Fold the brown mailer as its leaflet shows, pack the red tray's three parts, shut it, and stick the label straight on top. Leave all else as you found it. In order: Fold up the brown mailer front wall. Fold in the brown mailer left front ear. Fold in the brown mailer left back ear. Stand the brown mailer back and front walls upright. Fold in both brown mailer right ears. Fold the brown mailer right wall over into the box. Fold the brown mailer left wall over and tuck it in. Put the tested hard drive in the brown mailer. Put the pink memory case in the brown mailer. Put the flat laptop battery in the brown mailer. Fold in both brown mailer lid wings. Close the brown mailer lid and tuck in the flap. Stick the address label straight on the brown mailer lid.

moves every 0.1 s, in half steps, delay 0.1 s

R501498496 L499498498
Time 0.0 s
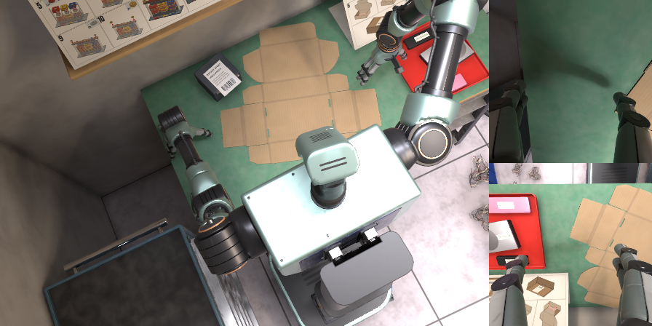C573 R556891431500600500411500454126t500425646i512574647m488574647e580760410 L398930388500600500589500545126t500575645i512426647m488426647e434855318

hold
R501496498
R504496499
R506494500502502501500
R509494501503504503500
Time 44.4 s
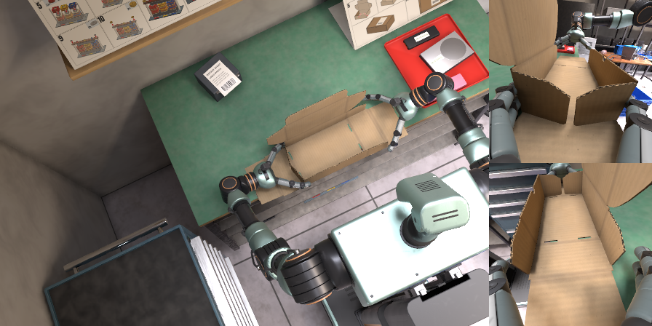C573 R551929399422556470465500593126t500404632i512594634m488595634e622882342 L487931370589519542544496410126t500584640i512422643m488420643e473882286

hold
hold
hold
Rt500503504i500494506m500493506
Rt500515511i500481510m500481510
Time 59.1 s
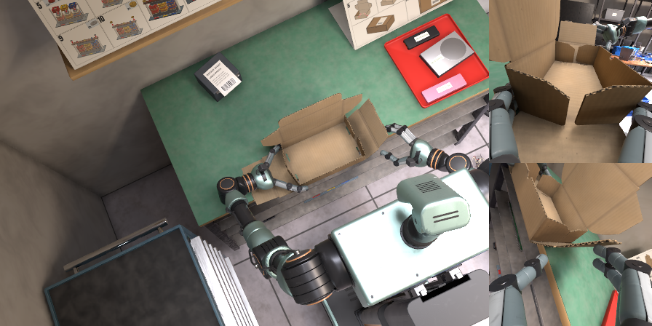C573 R558918381419534548507425566068t500457646i512542647m488542647e644870289 L485932369589519541543494410126t500590635i512418642m488417641e471881287

Lm500502500
Lt500497501
Lt500497502
Ri500501500 Lt500496502i500503502m500502501
Lt500503499i500502501m500498499
Lt500500501i500504502m500500501
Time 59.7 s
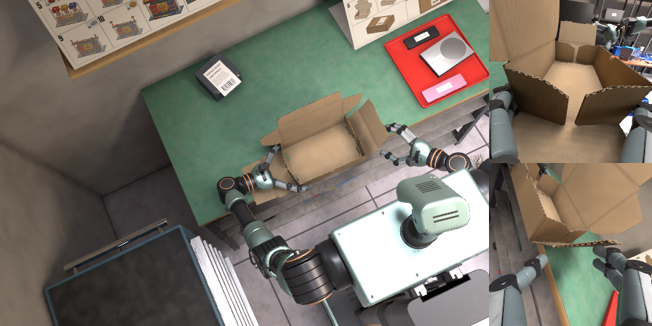C573 R558918381419534548507425566068t500457646i512541646m488542647e644870289 L485932369589519541543494410126t500590635i512417641m488417640e471881287

Ri500501501 L501498496t500497502i500507503m500503502
Lt500495503i500504502m500503502
L501498496t500496502m500502501
Lt500499501m500501500
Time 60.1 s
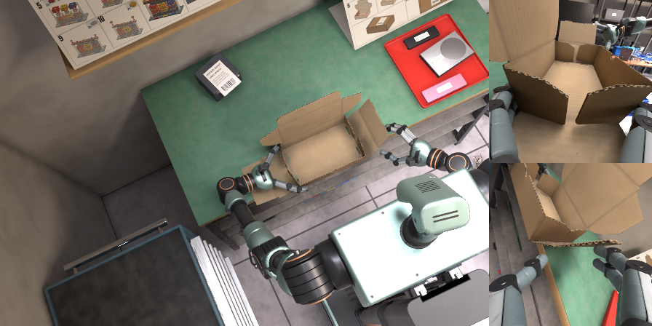C573 R558918381419534548507425566068t500457646i512543647m488542647e644870289 L485932369589519541543494410126t500591634i512418642m488417641e471881287

Li500503502m500499500
R499498498501496498500 Lt500500501i500502501
R497496497504492493500 L501500498498500499500t500500501m500499500
R493492496507488488500i500499500 Li500502501
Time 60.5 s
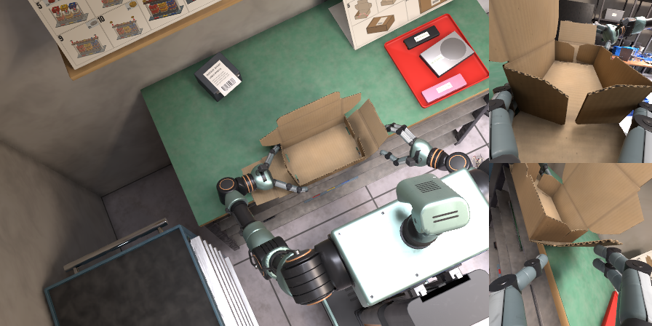C573 R558918381419535547505425565069t500457646i512543647m488542647e644870289 L485932368589519541543493410126t500593634i512417641m488416640e471881287

R490490495507484488500 Lt500499500
R490488495507484489500 Li500501501
R490490495510484491500
R488488495510484491500
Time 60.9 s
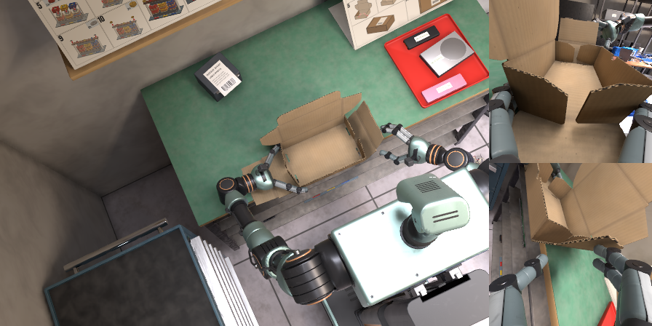C573 R556916380417540540492421561068t500457646i512542647m488542647e646871292 L485932368589519541543492410126t500594633i512416641m488415640e471881287

R488488495508484491500 Lt500499501m500499499
R491490497508486491500i500499499
R497494497505492496500
hold
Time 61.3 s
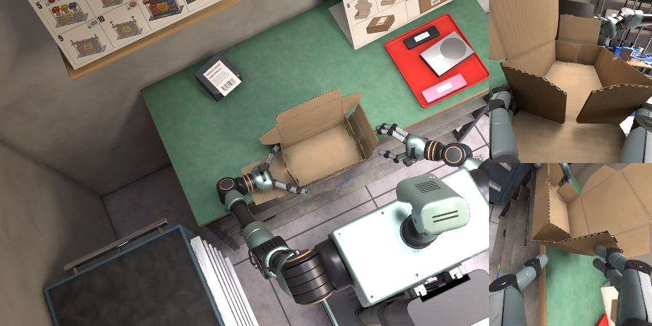C573 R554914379416542534481419555068t500457646i512542646m488542647e646872295 L485932368589519541543492410126t500595632i512415641m488415640e471881287

hold
hold
R491496505506482494500 L504500501t500496503i500504502m500501501
R482494510515466487500i500501501 L507500502t500491506i500508504m500506503
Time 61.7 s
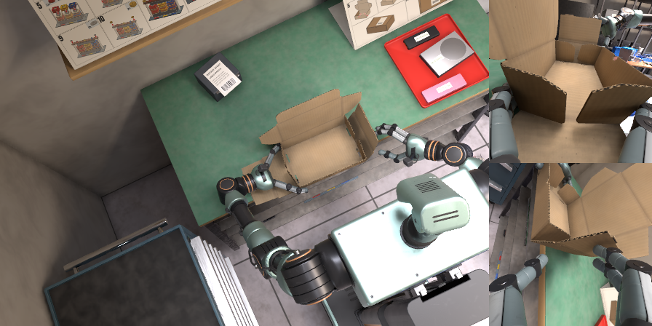C573 R554914379415542532480418554068t500457646i512541646m488542647e646872295 L485932368589519541543492410126t500595632i512415641m488415639e471881287

R479492513519460486500 L507500504498498501500t500485508i500513505m500511505
R479492513519458486500 L509498503t500483509i500516506m500513505
R479492513519458486500 L509498501t500488506i500513505m500509504
R479496513519458486500 L509500501m500509504
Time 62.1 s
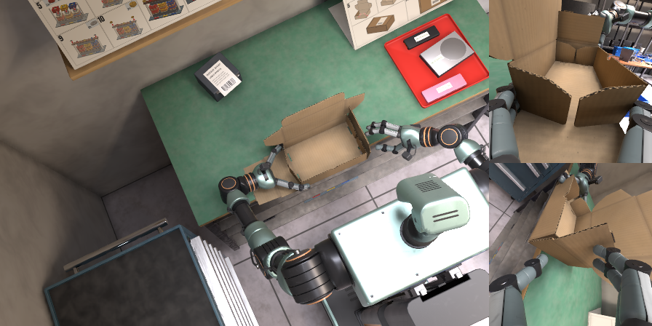C573 R549913382413548513458416534068t500457645i512541647m488542647e643876306 L487932369589520541543492410126t500586637i512422643m488420642e472882287

R475498514517456487500 L506500500
R474502516515458487500
R472504519517458487500i500502500 Lt500493504i500508504m500508504
R474508518517458487500i500503500
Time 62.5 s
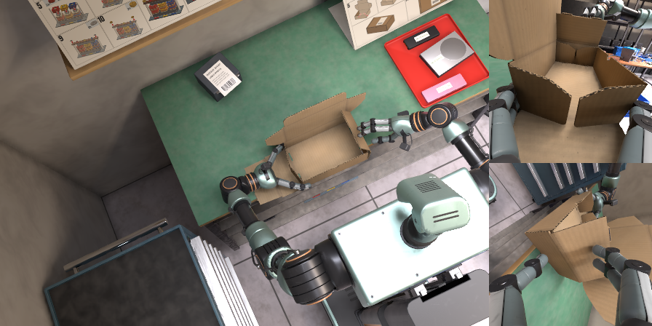C573 R544913385417556493444418508067t500457645i512540647m488542647e634882318 L488932370589520542544492410126t500586637i512422643m488420642e473882287

R476510518518460482500 Lt500494503i500507503m500507503
R480512517518462476500 Lt500495502i500506502m500506502
R478516509515472468500 Lt500498502i500504502m500502501
R477520501515484460500 Lt500499501i500503501m500503501
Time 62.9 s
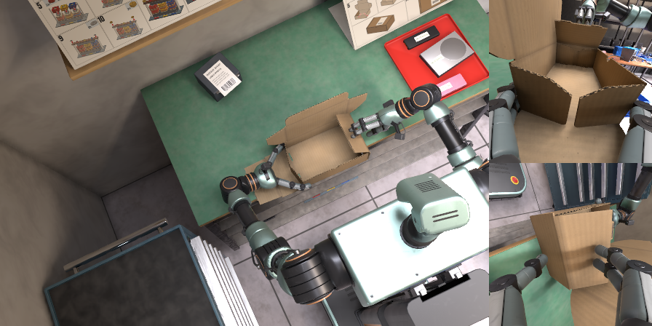C573 R540916389430568479435427480069t500457645i512545646m488542647e618886329 L488932370589520542544492410126t500587637i512422643m488420642e473882287

R477526492516494455500 Lt500496503i500505502m500505502
R481532491516500455500i500498500 Lt500496502i500504502m500504502
R489546493512500465500i500498500m500499500
R501554498507500475500 Lt500497502m500503502
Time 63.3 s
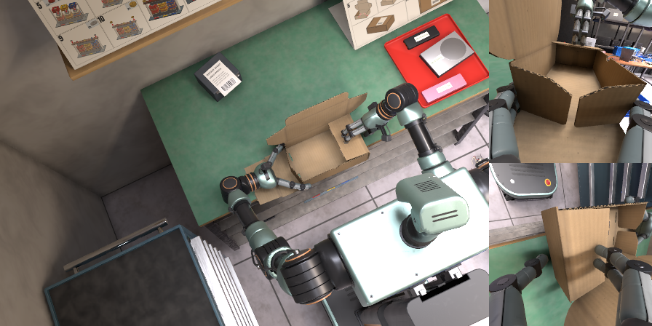C573 R536922388454587484418451470069t500457645i512543647m488543647e597887327 L488932370589520541543492410126t500588637i512421643m488419642e473882287

R506540498504502486500 Lt500499501i500504502
R504516499
R504504499m500498500 Lt500499500i500502501m500501500
Ri500498500 Lt500499500i500501501m500499500
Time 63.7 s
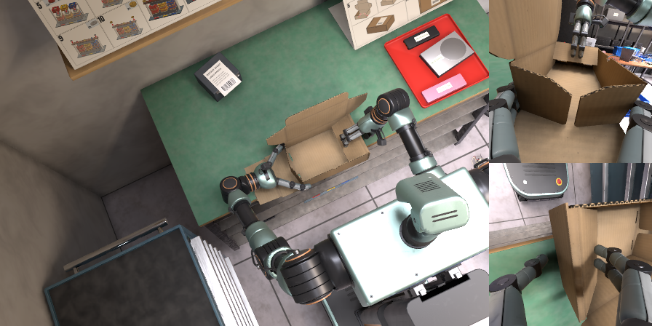C573 R536929388461591486414459469069t500457645i512543646m488543646e591886324 L488932370589520541544492410126t500589636i512421643m488419642e473882287

Rt500504500i500499500m500499500 Lt500501499
R500500500t500511500i500500501 Lt500500501m500501501
R496500499500498500500t500506500i500495500m500495500 Li500503501m500503501
R494500500 Lt500498501
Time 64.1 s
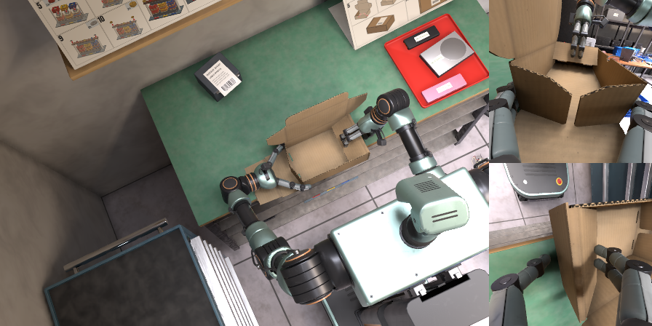C573 R536929388461591486414459469063t500463646i512543647m488543646e591886324 L488932369589520541544492410126t500590636i512419643m488418642e473882287

R494500502t500503499i500492499m500492500 Li500504502
R496500501t500504499i500493499m500493499 Lt500498501i500503501
R496500501500498500500i500494500m500493500 Li500502501
R494502502t500504500i500495500m500494500 Lt500497502i500503501m500502501
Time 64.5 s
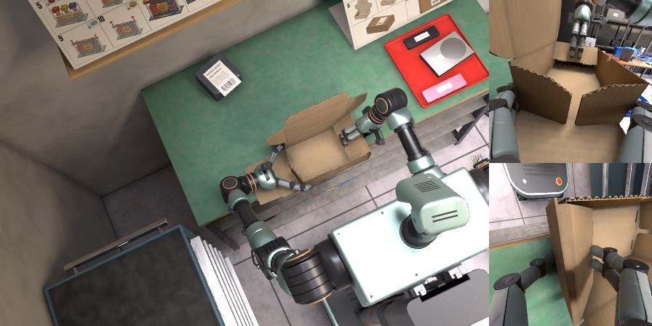C573 R535929388461591486414459468052t500467645i512536646m488536646e590886325 L488932370589520541543492410126t500590636i512420643m488419642e473882287

R494500502t500504500i500495500m500495500 Li500503502m500503502
Rt500504500i500495500m500495500 Lt500497502
R499500498t500505500
Rt500505499m500496500 Lt500499501i500503501m500503501
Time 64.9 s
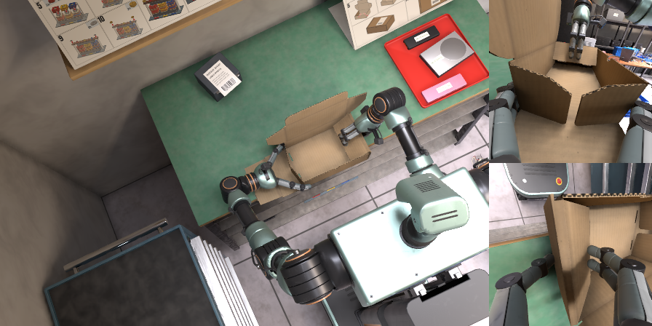C573 R534929389462591485415459468047t500468645i512532646m488533646e589886325 L488932370589520541544492410126t500589636i512419643m488418642e473882287

Rm500496500 Lm500502501
hold
R502500499 Lt500499501m500501501
R504502499
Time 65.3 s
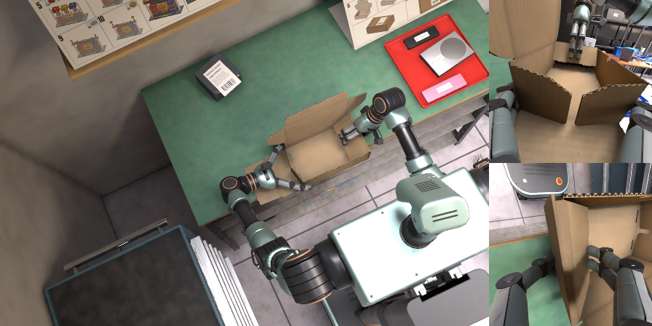C573 R534930389462591485415459468045t500469645i512531646m488532647e589886325 L488932369589519541544492410126t500590636i512420643m488418642e473882287

R506502500 Li500502501
R506504500t500505499i500496499m500495499
R507504502t500505500i500495500m500494499
R509504501t500505500i500494499m500493499 Lt500499500
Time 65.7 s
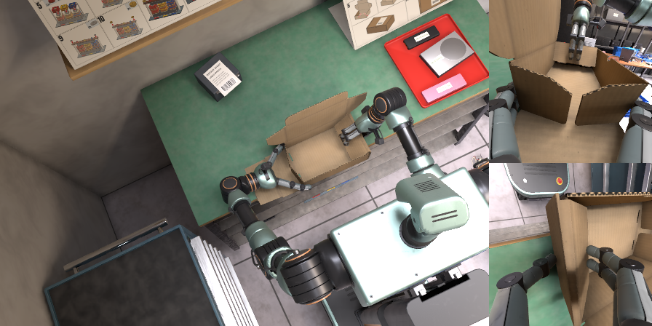C573 R535930389462591485415459468042t500472644i512531646m488532647e590886325 L488932369589519541543492410126t500591636i512420643m488418642e473882287

R509504501t500505500i500493499m500492499 Lm500501500
R509504501t500506499i500492498m500491498
R507504502t500507499i500491499m500490498 Lt500499501
Rt500507499i500491499m500490498
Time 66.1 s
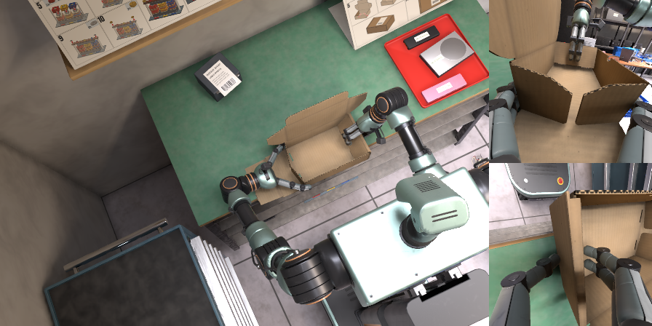C573 R536931390462591485415459468032t500477644i512526646m488527646e591886326 L488932370589519541543492410126t500591635i512420643m488418642e473882287

R504500499501498502500t500507498i500492498m500491498
R502500499t500508498i500492498m500491498
R502500499499500502500t500509497i500492498m500491498
Rt500509498i500493499
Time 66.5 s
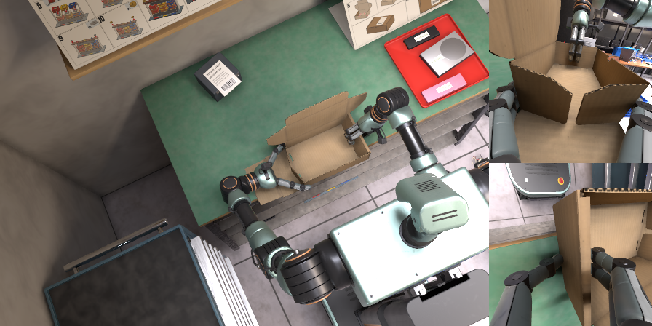C573 R537932390461591485415459467019t500482643i512518645m488519645e592886326 L488932369589520541543492410126t500592635i512420643m488418642e473882287

Rt500510497i500493499m500493498
Rt500510497i500494499m500493498
Rt500511496i500493498m500492498
R501498498499500504500t500512496i500492498m500491498
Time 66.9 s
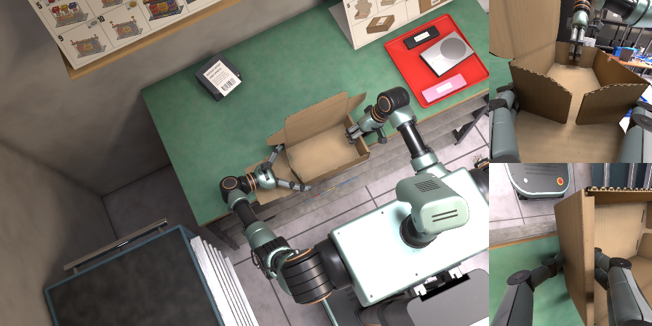C573 R537932390461591485415458468014t500485643i512515645m488516645e593886327 L487932369589519541543492410126t500592635i512420643m488418642e473882287

R501496498497500509500t500513495i500491497m500490497
R504494499496500514500t500515495i500491497m500489497
R504494501495500516500t500516494i500490497m500488496
R504494501495500516500t500516493i500489496m500488496
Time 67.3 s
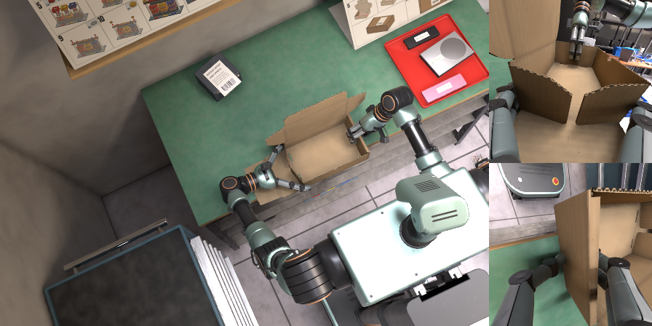C573 R537931390455588483418452469010t500486643i512513645m488514645e596887328 L487932369589519541543492410126t500592635i512420643m488418642e473882287

R504494499495500516500t500516493i500488496m500487495
R501494498494500514500t500517493i500488496m500487495
R501496498495500512500t500517492i500487495m500486494
R500494500497500509500t500518491m500485494
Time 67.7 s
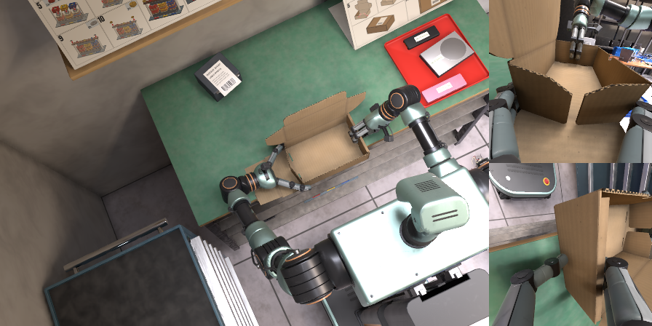C573 R538931390447582479423443471007t500488643i512512645m488513645e602887330 L488932370589519541543492410126t500592635i512420643m488418642e473882287

R502494499497500509500t500519491i500486494
R502494499497500511500
R501494498497500511500t500521490m500484493
R499494498495500512500t500521489i500485493
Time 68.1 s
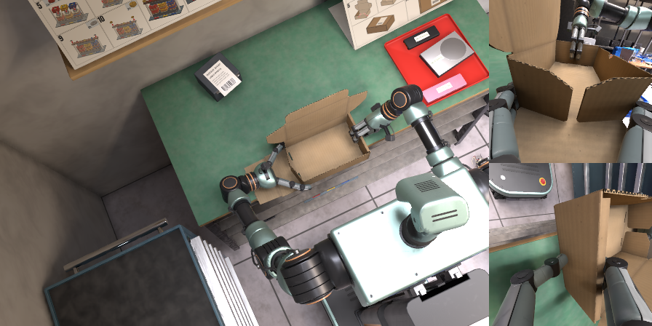C573 R538931390444580478425440471007t500488643i512512645m488513645e604887330 L488932370589519541543492410126t500592635i512420643m488418642e473882287

R500494500496500514500t500522489i500484493m500483493
hold
R502494499497500511500
R499492498
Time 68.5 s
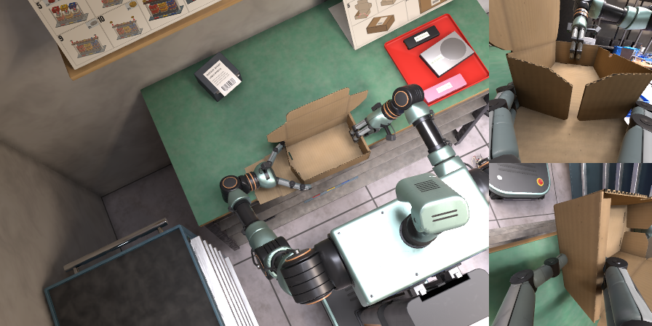C573 R538931390443579477426438472007t500487643i512511645m488512645e605887331 L488932370589520541543493410126t500592635i512420643m488418642e473882287

hold
R499494498
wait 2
R499492498
hold
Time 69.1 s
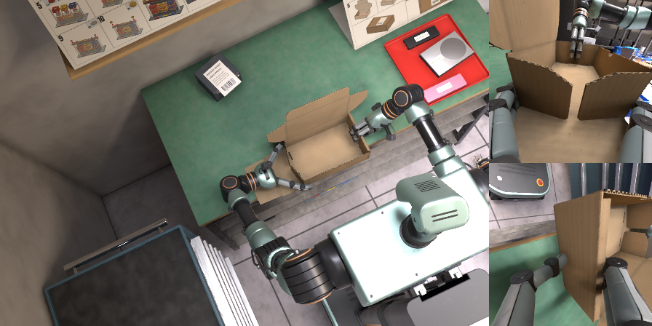C573 R538930390443579477426438472007t500487643i512511645m488512645e605886331 L488932370589520541543493410126t500592635i512420643m488418642e473882287

hold
hold
R499498496502500501500
R497502497507500489500
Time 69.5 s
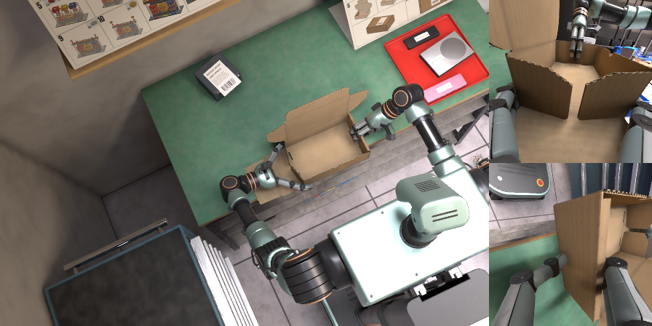C573 R538930390443579477426439472007t500487643i512511645m488512645e605886331 L488932370589520541543493410126t500592635i512420643m488418642e473882287

R499506496510500484500
R499510496509500483500m500483492
R501510496506500486500
R503506497503500491500t500522488i500483492m500481491
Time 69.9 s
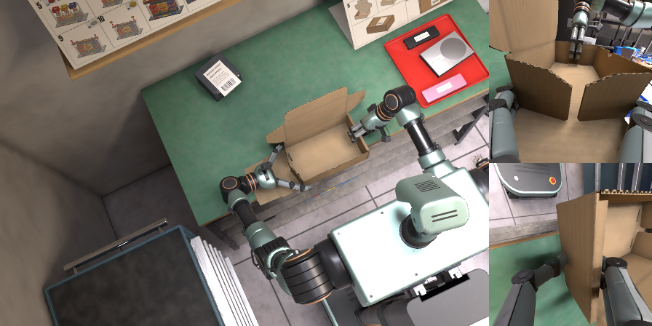C573 R537931390454587483419451468005t500489643i512511645m488512645e598887329 L487932369589520541544492410126t500592635i512420643m488418642e473882287

R503506497502500493500
R503508497500500494500
R503508497501500496500
R501508498503500495500
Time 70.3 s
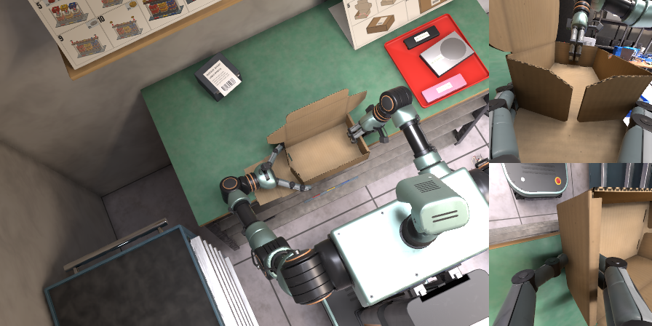C573 R537932390459590484416456468005t500489643i512510645m488511645e595886328 L488932369589520541543492410126t500592635i512420643m488418642e473882287

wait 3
R503508497
R503510497
R503512497
R501514498
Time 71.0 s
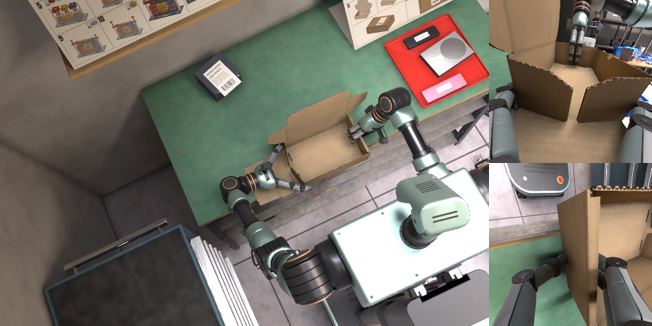C573 R537933390460590485416457467004t500489643i512510644m488511645e594886327 L488932369589519541543493410126t500592635i512420643m488418641e473882287

hold
R501514498
hold
R501514498
R501516498
Rt500520490i500483493
hold
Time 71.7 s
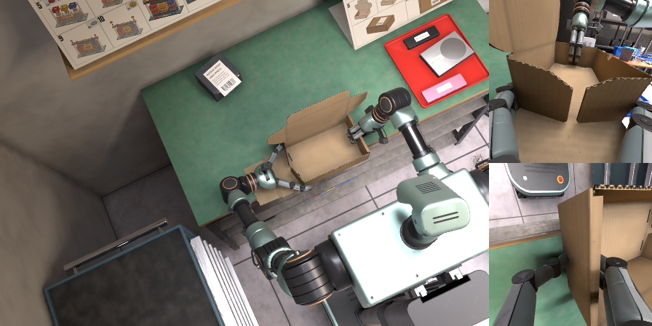C573 R537933390460590485416457467003t500491642i512511645m488512645e594886327 L488932369589519541543492410126t500592635i512420643m488417641e473882287

hold
R501518496t500514494i500486494m500484493
R501520496t500511497i500489496m500487495
R501522496t500510497i500491497m500490497
R501522496t500508497i500492497m500491497
R499522496t500506498i500492497m500491497
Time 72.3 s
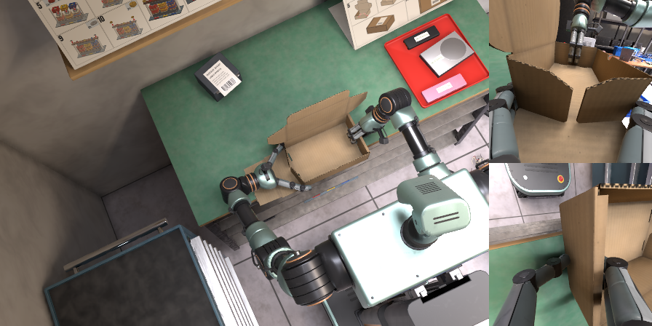C573 R538934391460590486416457467003t500493641i512513646m488514646e594886327 L488932369589520541543492410126t500592635i512420643m488417641e473882287

R498522494t500504499i500492497m500491497
Rt500502501m500491497
R498520494t500501501i500492497m500492497
R498520494i500493498
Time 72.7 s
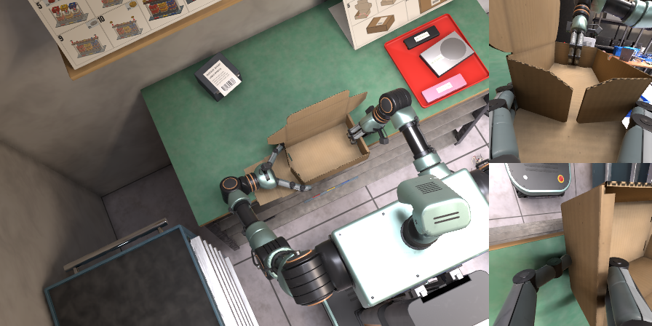C573 R538935391460590486416457467003t500494640i512514646m488515646e595886327 L488932369589520541543492410126t500592635i512420643m488417641e473882287

R498520494t500501501
Rm500492498
hold
hold
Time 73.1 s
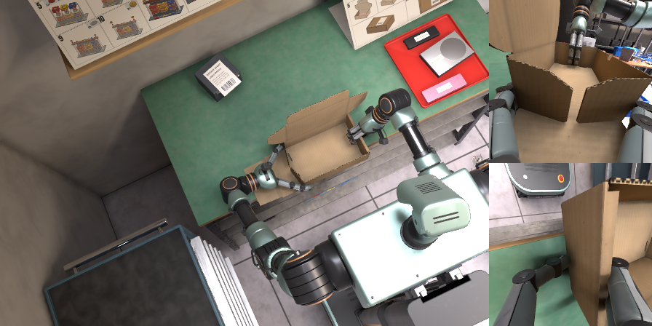C573 R538935391460590486416457467004t500493641i512514646m488515646e595886327 L488932369589520541543492410126t500592635i512420643m488417641e473882287

R496500495t500501500i500497499m500496499
R495486497498498499500t500501500i500500501m500500499
R495484497t500499500i500502500m500502500
R499486496t500499499i500503500m500504500
